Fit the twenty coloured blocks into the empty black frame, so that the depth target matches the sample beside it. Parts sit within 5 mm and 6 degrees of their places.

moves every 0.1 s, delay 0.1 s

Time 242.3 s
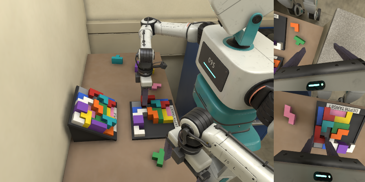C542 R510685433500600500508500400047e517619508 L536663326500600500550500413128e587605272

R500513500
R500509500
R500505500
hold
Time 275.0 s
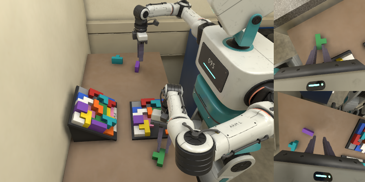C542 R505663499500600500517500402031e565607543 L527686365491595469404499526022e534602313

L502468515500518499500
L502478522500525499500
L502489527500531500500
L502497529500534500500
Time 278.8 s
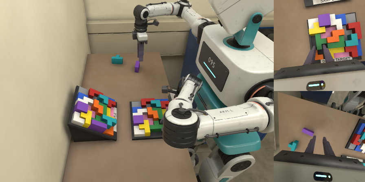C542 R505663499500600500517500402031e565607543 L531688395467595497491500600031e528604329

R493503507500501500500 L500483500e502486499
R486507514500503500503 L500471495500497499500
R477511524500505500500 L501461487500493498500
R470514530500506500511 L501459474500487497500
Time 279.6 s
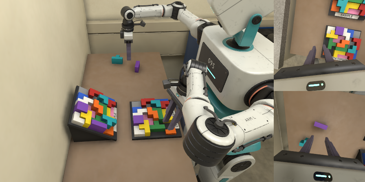C542 R483674522501600499501499400060e556610540 L533663371481598490449499586031e541591305

R467516533501506501500e478502492 L503500451503473494500
R469514532501506501500e477500491 L504501451504473495500
R472510528501506501500e477502489 L504501451504473495500
R478508522501505501500 L504501452504474495500
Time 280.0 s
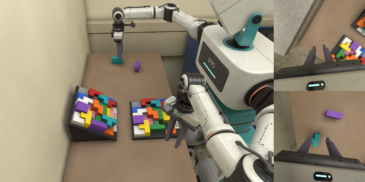C542 R471679534501600499493499400060e546611536 L534663352492599491421499562031e560595285

R485508514 L503500453505474496500
R492506508501501501503 L503500456505475497500
L502500461504478498500
L501500470503483499500
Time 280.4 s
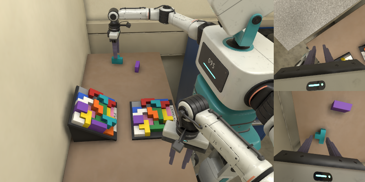C542 R467681538500600500490500400060e542612534 L535663332499600498404500528031e582601274

L501500481502489499500
L500500490501494499500
L500500496
hold
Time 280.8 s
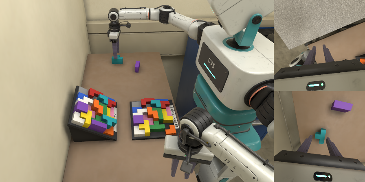C542 R467681538500600500490500400063e542612534 L536663327500600501402500517031e588603272

hold
hold
hold
R501508499
R502515498500501500500
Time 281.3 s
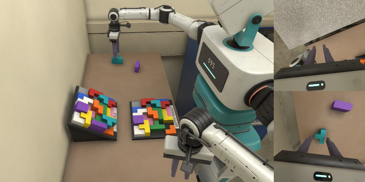C542 R467684537500600500490500400063e542613534 L536663327500600500402500518031e587603273

R501515498
R500511499
R500506500
hold
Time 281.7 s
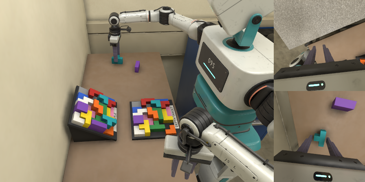C542 R468688537500600500489500401063e542614534 L536663327500600500402500518031e587603273

hold
R500500500500500500475
hold
hold
hold
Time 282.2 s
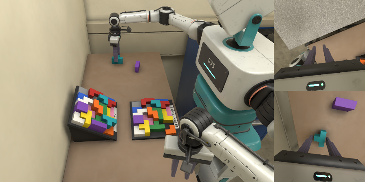C542 R468688537500600500489500401047e542614534 L536663327500600500402500518031e587603273

hold
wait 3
R500488499
R501475497500498500500
R506466489500492500500
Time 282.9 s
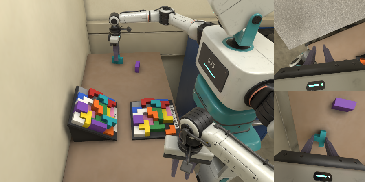C542 R468684537500600500490500401047e543613534 L536663327500600500402500518031e587603273

R511463478500485500500
R516471467500477500500
R521484458499471499500
R523494455499469499500
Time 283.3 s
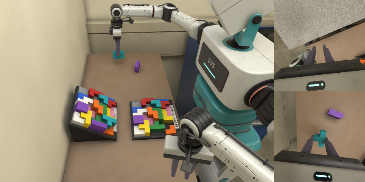C542 R473671525499600501518501402047e548610537 L536663327500600500402500518031e587603273

R523499454499469499500
R523500453499468499500
R523500453499468499500
R523501454500468499500
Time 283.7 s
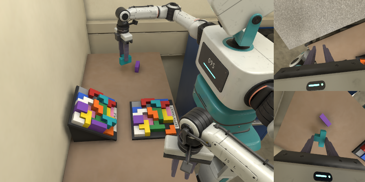C542 R484670505499600501562501421047e551610538 L536663327500600500402500518031e587603273

R523501454500468499500e493499498
R522501453499469499500e490498496
R522500453499469499500
R523500454499468499500
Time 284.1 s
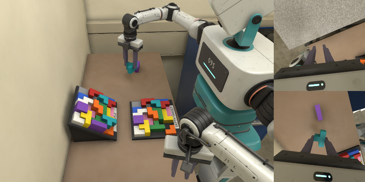C542 R494670485500600501592501460047e546610536 L536663327500600500402500518031e587602273

R523500454499469500500
R522500454499469500500
R522500455500469499500
R523500455500469499500e470499478
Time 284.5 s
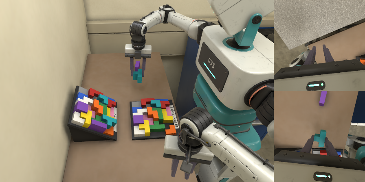C542 R504670464499600500600501508047e536612529 L536663327500600500402500518031e587602273

R523500454499469499500e469500474 Le501497500
R522500454499469500500e468502469
R522500455499468500500
R522500455500468500500
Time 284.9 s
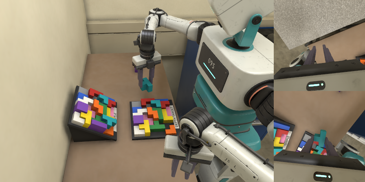C542 R514670444499600500584500554047e521612515 L536663327500600500402500518031e588602273

R523500454500469499500
R522500454499469499500
R522499454499469500500
R522499455499469500500
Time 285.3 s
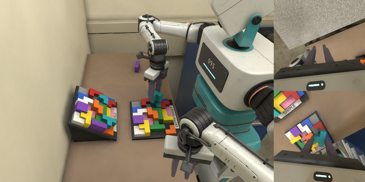C542 R526670421500600501543499590047e509613493 L536663327500600500402500518031e588602273

R522500455499470500500
R520500459499473500500
R517500466499476500500
R512500476499483499500
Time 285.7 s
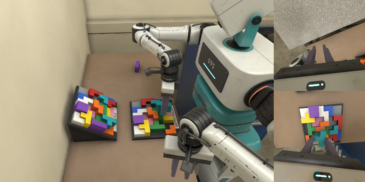C542 R534670404500600501506499600047e504613470 L536663327500600500402500518031e588602273

R507500486499490499500
R503501494
R501502498e500497499
hold
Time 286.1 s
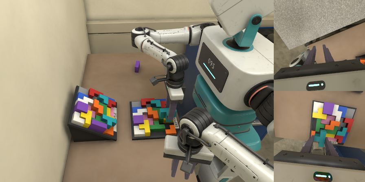C542 R537671399500600500492500600047e504613466 L536663327500600500402500518031e588602273

hold
hold
R500508500
R500515499
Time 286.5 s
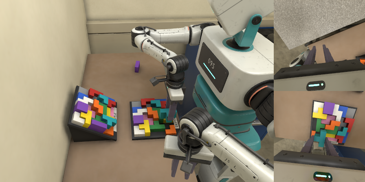C542 R537671399500600500493500600047e504613466 L536663327500600500402500518031e588602273

R500514499
R499510500
R500510500
R500512500
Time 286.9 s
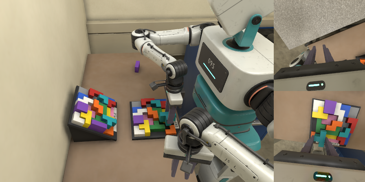C542 R536677399500600500493500600047e505616467 L536663327500600500402500518031e588602273

R500513500
R500513500
R500513500
R500513501
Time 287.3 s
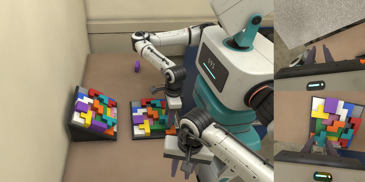C542 R537684399500600500493500600047e505620467 L536663327500600500402500518031e588602273

R500509500
R500505500
hold
hold
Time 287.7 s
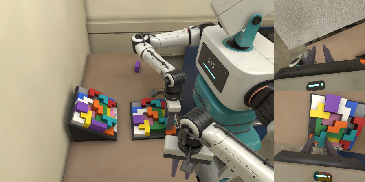C542 R536686399500600500493500600047e505621467 L536663327500600500402500518031e588602273

R500501500500500500514
R500501500500500500509
hold
hold
hold
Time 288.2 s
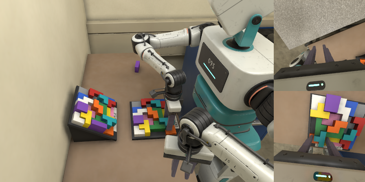C542 R536687399500600500493500600056e505621467 L536663327500600500402500518031e588602273

hold
R500498500
R500490500
R500483501500501500500
R498485505500503500500
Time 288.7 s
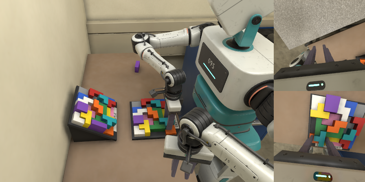C542 R536684399500600500493500600056e505619467 L536663327500600500402500518031e588602273

R496490512500505500500
R493495524500510500500
R490499534500515500494
R489500540500517499500
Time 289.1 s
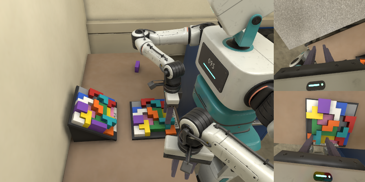C542 R533680409500600499509501600056e506618479 L536663327500600500402500518031e588602273

R488500542501518499489
R487501543501519500500
R487500543501519500486
R488500543501518500500
